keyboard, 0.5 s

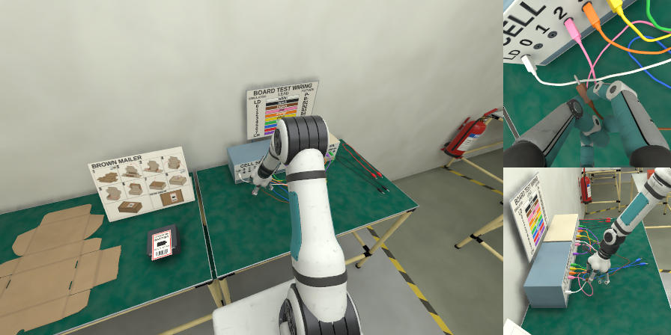R 31 784 721, -17 89 42, 34 45 -83, 39, tips 0 28 100, 11 -2 144, 16 22 109, -16 22 108, -12 -2 144. Base. Camera 1731, 0 68 73, 100 0 0

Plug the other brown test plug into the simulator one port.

> a17 f9 w35 i2 e2 j1
